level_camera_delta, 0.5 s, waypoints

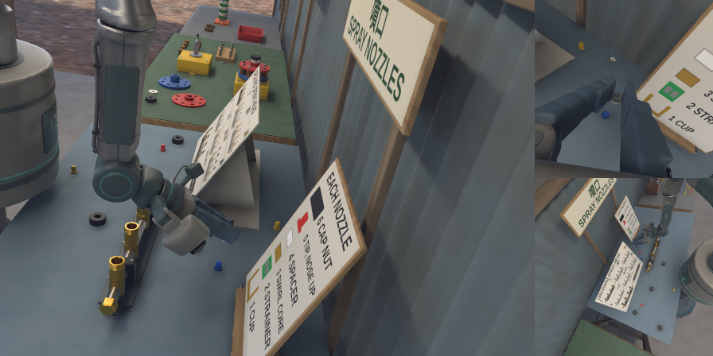R 18 548 744, 83 52 20, 31 -14 -94, 15. Base. Camera 1460, 8 48 87, 99 -16 0

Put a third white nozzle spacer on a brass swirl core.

R353433486499477498494 B500500500
